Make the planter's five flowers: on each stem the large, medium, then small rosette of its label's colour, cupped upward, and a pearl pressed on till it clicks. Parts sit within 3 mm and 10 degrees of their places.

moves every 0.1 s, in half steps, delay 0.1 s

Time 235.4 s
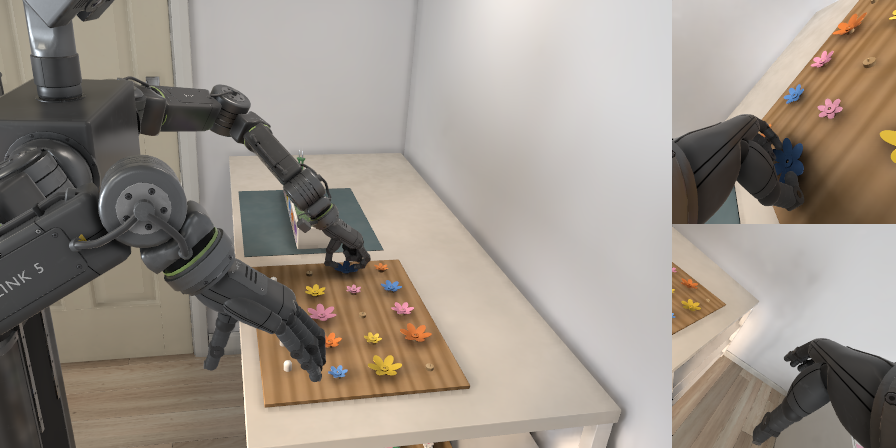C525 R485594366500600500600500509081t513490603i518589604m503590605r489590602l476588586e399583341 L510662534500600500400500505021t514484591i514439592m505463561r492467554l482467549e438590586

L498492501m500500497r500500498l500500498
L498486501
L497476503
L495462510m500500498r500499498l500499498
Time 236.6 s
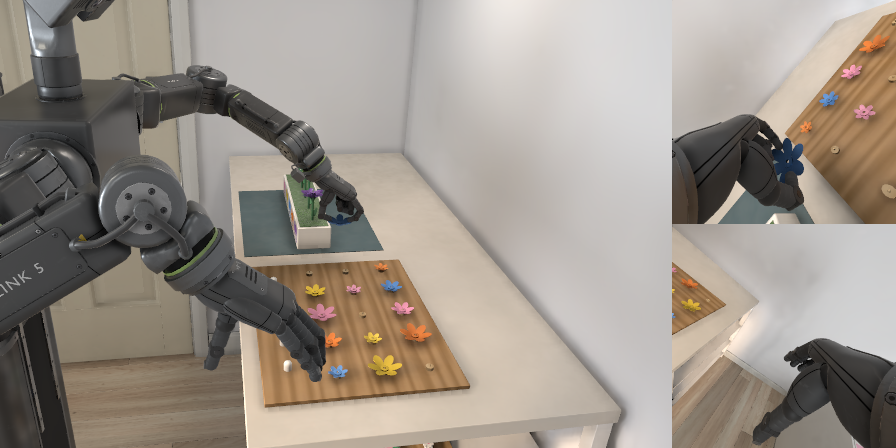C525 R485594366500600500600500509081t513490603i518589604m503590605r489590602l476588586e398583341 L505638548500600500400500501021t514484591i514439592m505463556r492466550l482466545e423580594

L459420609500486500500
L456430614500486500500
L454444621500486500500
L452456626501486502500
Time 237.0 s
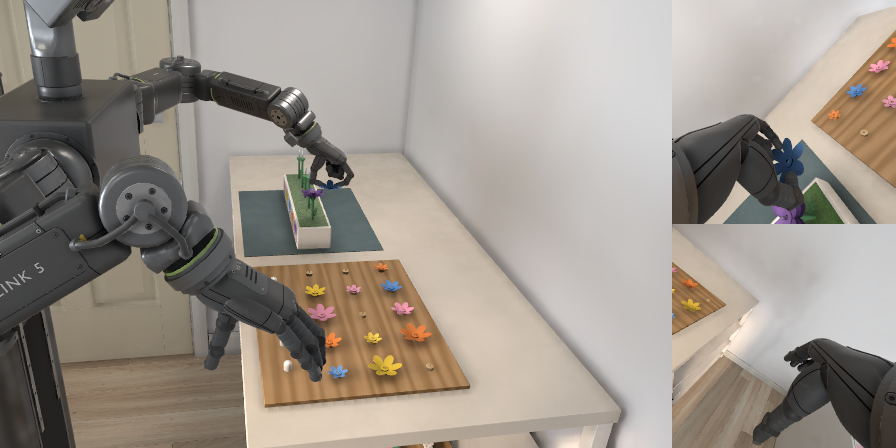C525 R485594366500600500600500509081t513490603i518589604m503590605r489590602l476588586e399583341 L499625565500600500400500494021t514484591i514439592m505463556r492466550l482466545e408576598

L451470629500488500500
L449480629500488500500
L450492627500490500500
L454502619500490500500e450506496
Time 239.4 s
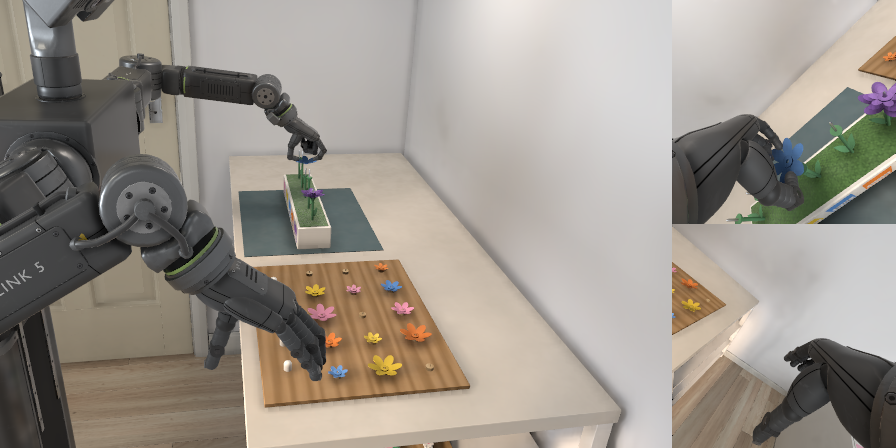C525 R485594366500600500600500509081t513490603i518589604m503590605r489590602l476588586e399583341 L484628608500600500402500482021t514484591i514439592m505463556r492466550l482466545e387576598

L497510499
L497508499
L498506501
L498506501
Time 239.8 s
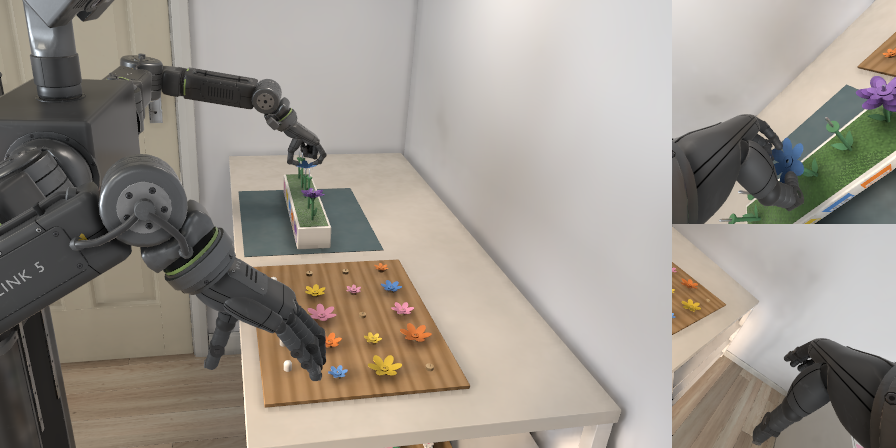C525 R485594366500600500600500509081t513490603i518589604m503590605r489590602l476588586e399583341 L484630608500600500402500482021t514484591i514439592m505463556r492466550l482466545e387576598

L498506501
hold
hold
hold
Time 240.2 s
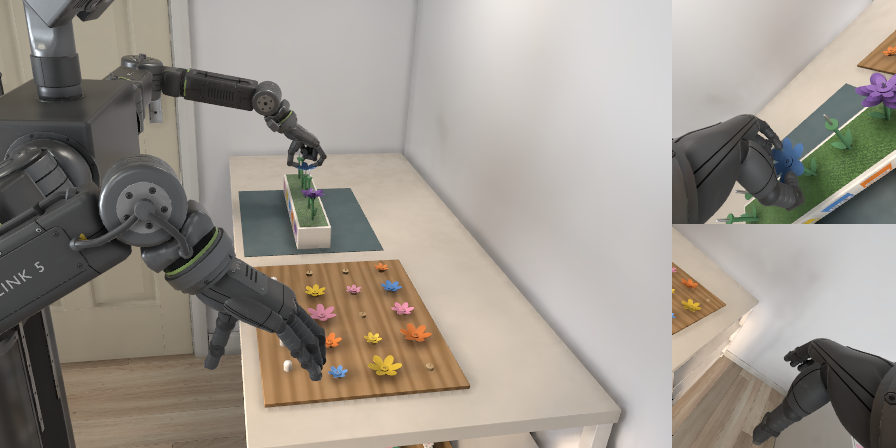C525 R485594366500600500600500509081t513490603i518589604m503590605r489590602l476588586e399583341 L484631608500600500402500482021t514484591i514439592m505463556r492466550l482466545e387576598

hold
L497506499
L497514499
L497520499
L498520501
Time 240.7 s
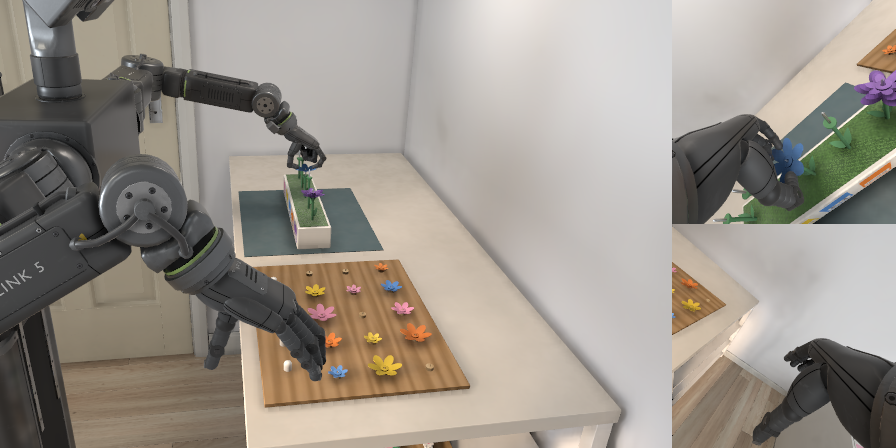C525 R485594366500600500600500509081t513490603i518589604m503590605r489590602l476588586e399583341 L484633608500600500402500482021t514484591i514439592m505463556r492466550l482466545e388576598

L498514501
hold
hold
hold
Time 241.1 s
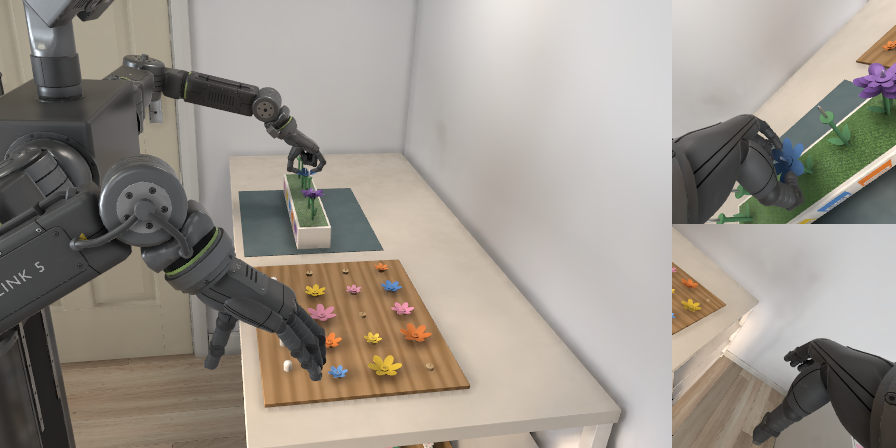C525 R485594366500600500600500509081t513490603i518589604m503590605r489590602l476588586e399583341 L484635608500600500402500482021t514484591i514439592m505463556r492466550l482466545e388577598

hold
Lt500497499i501504499m500500501r499499500
Lt500501500i500500499m500500503r500500502l500500501
Lt498504500i499495500m500500505r500501504l500500503
Lt499505500i499493500m500500505r500500503
Lt499505500i499493500m500500504r500500502l500500502
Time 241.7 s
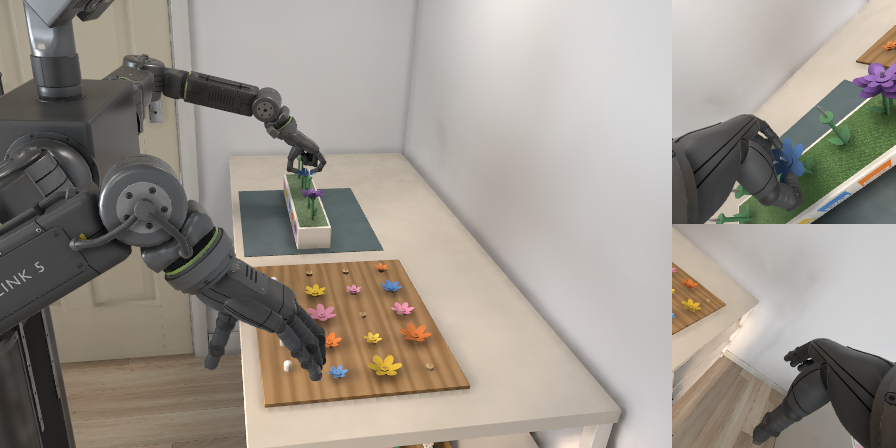C525 R485594366500600500600500509081t513490603i518589604m503590605r489590602l476588586e399583341 L484635608500600500402500482023t513486591i514438591m505463559r492466552l482466546e388577598

Lt500502500i500497500r500500502l500500501
L497498499i500499500l500500501
hold
Lr500500501l501501502
hold
Ll500501501
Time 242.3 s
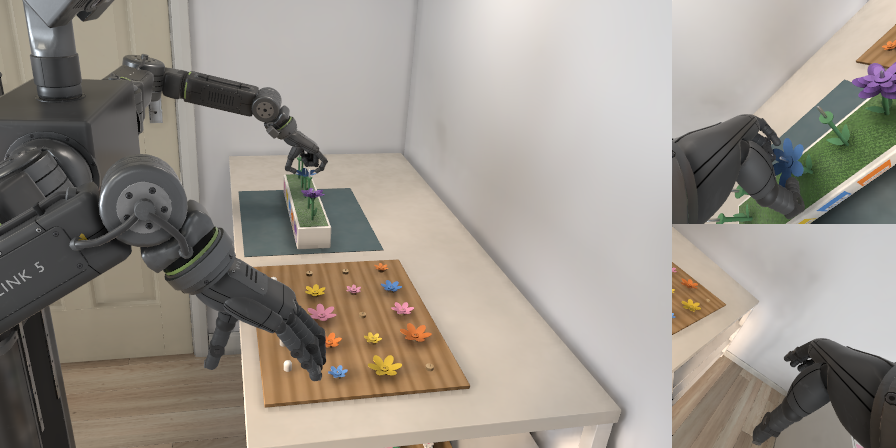C525 R485594366500600500600500509081t513490603i518589604m503590605r489590602l476588586e399583341 L484635608500600500402500482030t513490591i513431592m505463562r492466555l482467550e388577598

L500496500
L500494500
L499490498
L499478496
L500460494
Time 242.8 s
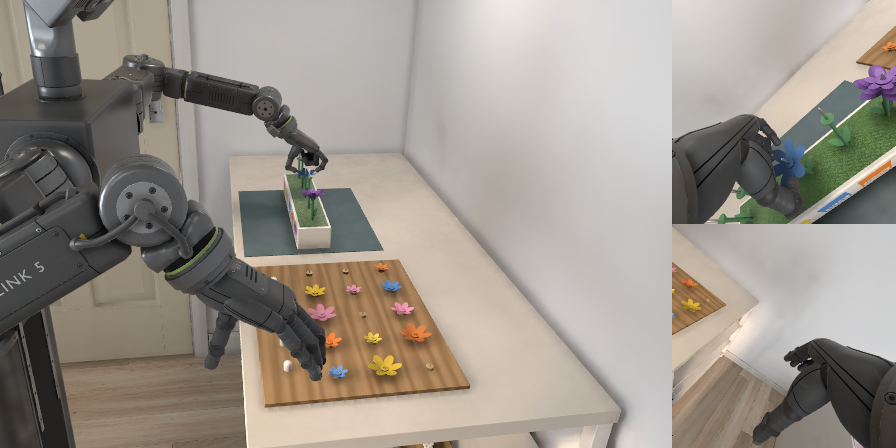C525 R485594366500600500600500509081t513490603i518589604m503590605r489590602l476588586e399583341 L484634608500600500402500482030t513490591i513431592m505463563r492466556l482467550e388576598

L507440483
L515428470
L526428447
L540438425500498500500
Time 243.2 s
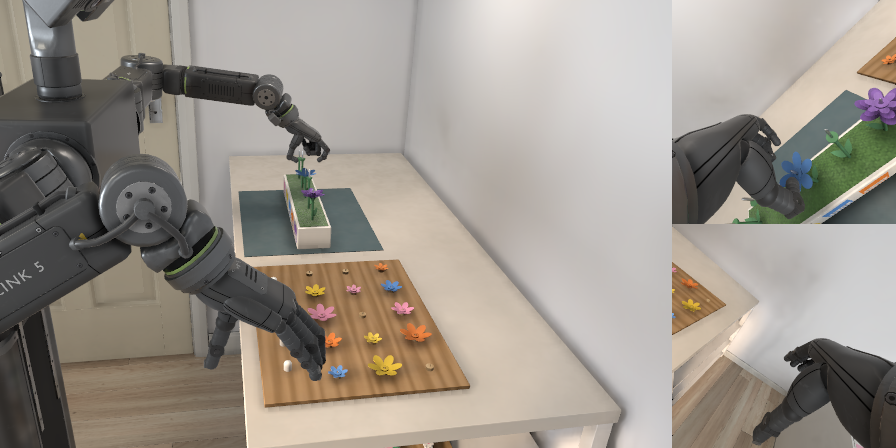C525 R485594366500600500600500509081t513490603i518589604m503590605r489590602l476588586e399583341 L485625605500600500402500482030t513490591i513431592m505463563r492466556l482467550e388576598

L552458404500496500500
L560480389500494500500
L563500381500494500500
L565516379500494500500
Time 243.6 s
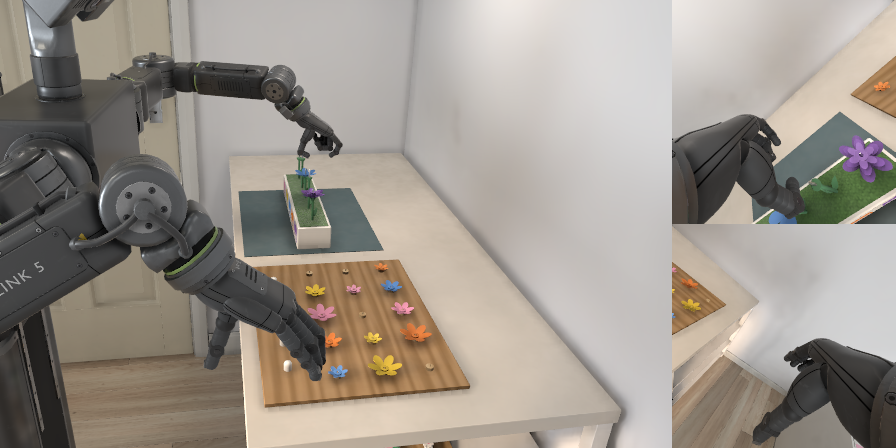C525 R485594366500600500600500509081t513490603i518589604m503590605r489590602l476588586e399583341 L494619590499600500402499480030t513490591i513431592m505463563r492466556l482467550e395575598

Re502500499 L565528379499492498500e601500491
L565538379499492498500
L563544381499492498500
L561548382500494500500
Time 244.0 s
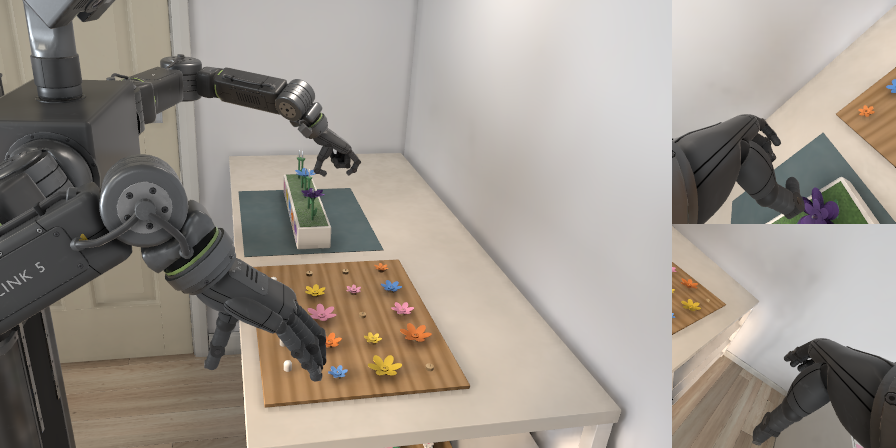C525 R485594366500600500600500509081t513490603i518589604m503590605r489590602l476588586e399583341 L504624571500600500403500476030t513490591i513431592m505463563r492466556l482467550e411576597

L560554383500494500500
L560556385499494498500
L561558387499492498500
L561558387499492498500e613526434
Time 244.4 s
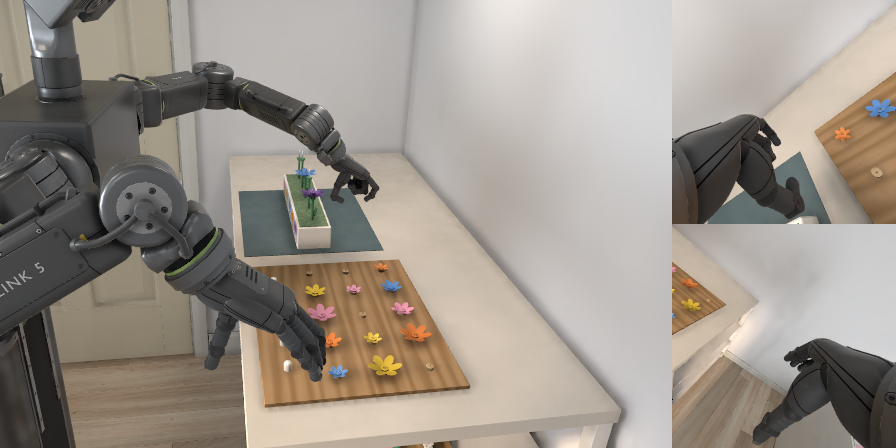C525 R485594366500600500600500509081t513490603i518589604m503590605r489590602l476588586e399583341 L514632552499600500404499472030t513490591i513431592m505463563r492466556l482467550e429578592

L561558387500492500500e612526424
L561556387499494498500e607528415
L556558390499494498500
L552556398
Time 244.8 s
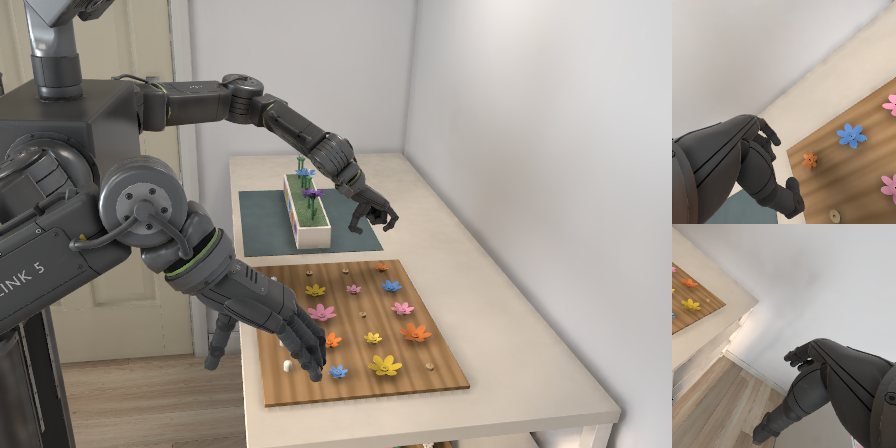C525 R485594366500600500600500509081t513490603i518589604m503590605r489590602l476588586e398583341 L524642534499600500405499468030t513490591i513431592m505463563r492466556l482467550e447582581

L545554413
L536548431
L526540451
L515528470
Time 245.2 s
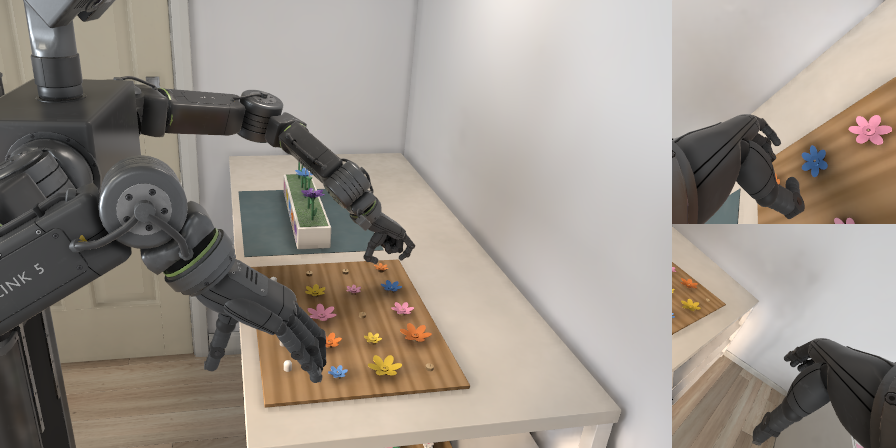C525 R485594366500600500600500509081t513490603i518589604m503590605r489590602l476588586e398583341 L532650519499600500406500467030t513490591i513431592m505463563r492466556l482467550e458588568

L508518485
hold
hold
hold
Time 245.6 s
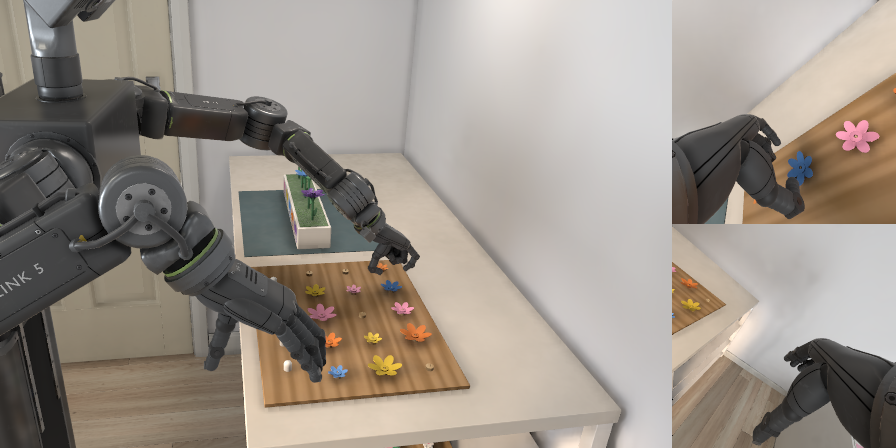C525 R485594366500600500600500509081t513490603i518589604m503590605r489590602l476588586e398583341 L533654516500600500406500467030t513490591i513431592m505463563r492466556l482467550e461590563

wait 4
L497498503
hold
hold
L499498503
hold
hold
L499512503t500497500i500501500
L499526503t500495499i500504499m500500498r500500498l500500498
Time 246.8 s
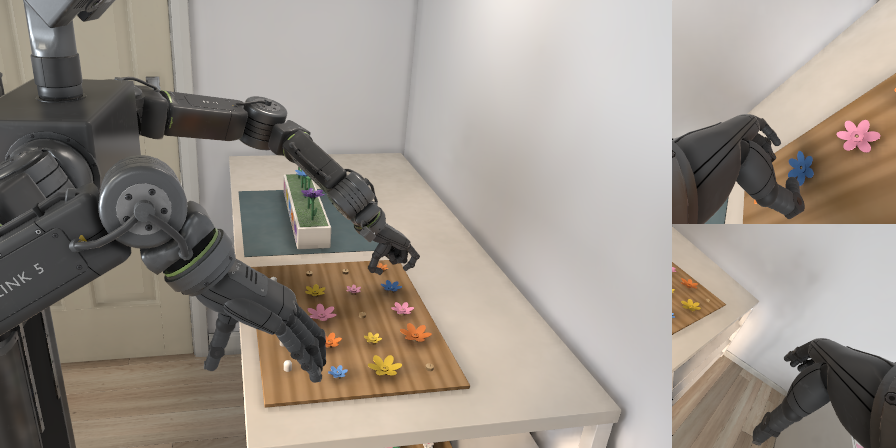C525 R485594366500600500600500509081t513490603i518589604m503590605r489590602l476588586e398583341 L533654517500600500406500467030t513490591i513431592m505463563r492466556l482467550e461590564

L497540503t500498500i500501500m500500499r499500500l501500500e503514490
L497544503t500497499i500503499m500500499r500500499l500500499
L499538503t501501500i500501500m500500501r500500501l500500501
L499530503
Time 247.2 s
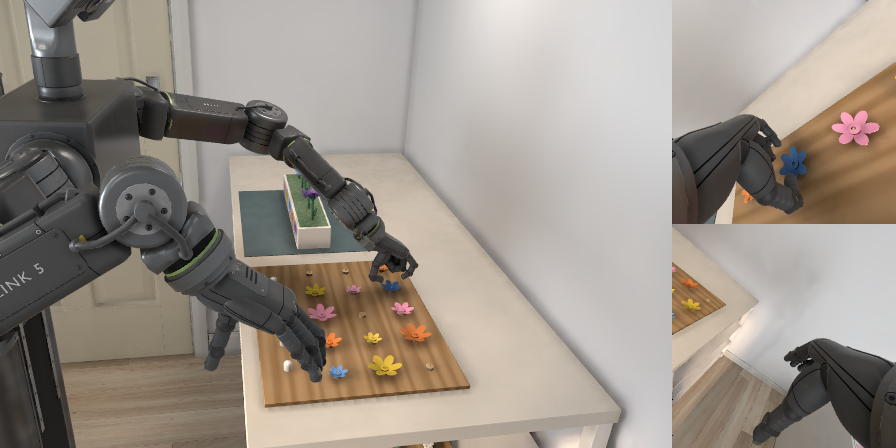C525 R485594366500600500600500509081t513490603i518589604m503590605r489590602l476588586e398583341 L533660517500600500406500467024t513486590i513434591m505463561r492466555l482467549e461592563

hold
hold
hold
hold
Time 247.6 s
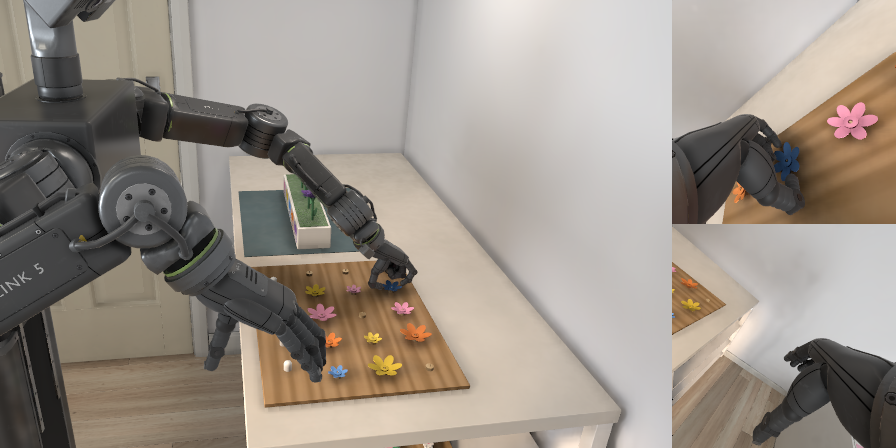C525 R485594366500600500600500509081t513490603i518589604m503590605r489590602l476588586e398583341 L534663517500600500406500467025t514487591i513435591m505463562r492466555l482467550e461594562

Lt500498500i500502500
Lt500495500i500505501
L498498501
Li500505500
Li501505500
Lt500499500
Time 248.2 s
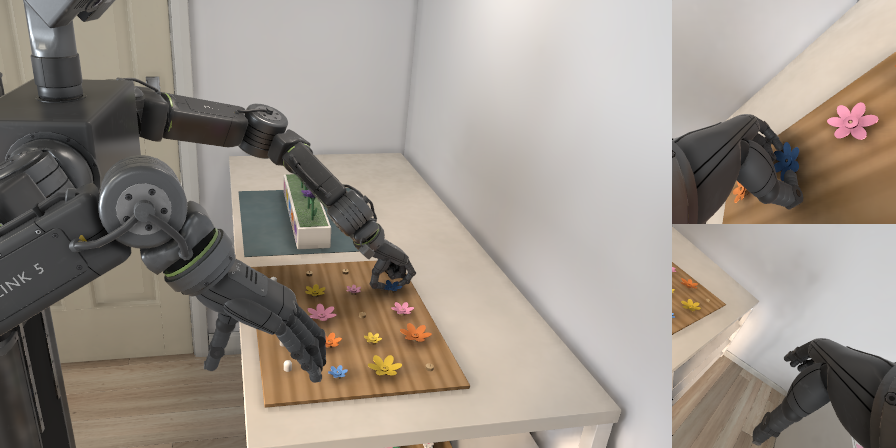C525 R485594366500600500600500509081t513490603i518589604m503590605r489590602l476588586e398583341 L534663517500600500406500467018t514482591i514440592m505463562r492466555l482467550e461594562

Lt500498500i500501500
Lt500499500i500502499r500500499l500500499
Lt501496499i501505498m500500497r500500498l501500498
L498498501r500500497
